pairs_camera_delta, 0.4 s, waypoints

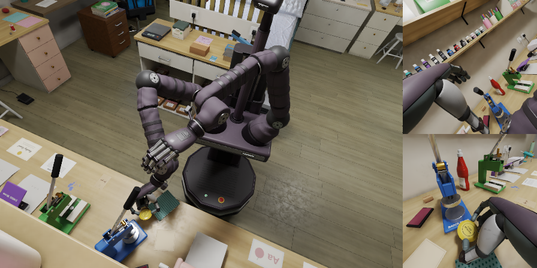R -242 355 974, 1 98 22, -99 4 -13, 28, tips 15 12 123, 14 73 123, 6 37 66, -9 36 58, -23 34 52. L -135 93 755, -48 76 44, 62 -6 78, 114, tips 15 25 137, 21 -109 141, 4 -110 140, -13 -111 136, -28 -110 119. Camera 1050, 9 -62 -78

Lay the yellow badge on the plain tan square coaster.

R: position x=+70 y=+58 z=-30 rotation rx=+0.0 ry=+2.6 rz=+3.6 grip=-15 thumb thumb_x=+0 thumb_y=+6 thumb_z=-1 index index_x=+1 index_y=-7 index_z=-2 middle middle_x=+0 middle_y=+0 middle_z=-1 ring ring_x=+0 ring_y=+0 ring_z=+0 little little_x=+0 little_y=+0 little_z=+0 | L: position x=+0 y=+0 z=+0 thumb thumb_x=+0 thumb_y=-1 thumb_z=+0 index index_x=+0 index_y=+0 index_z=+0 middle middle_x=+0 middle_y=+0 middle_z=+0 ring ring_x=+0 ring_y=+0 ring_z=+0 little little_x=+0 little_y=-1 little_z=-1
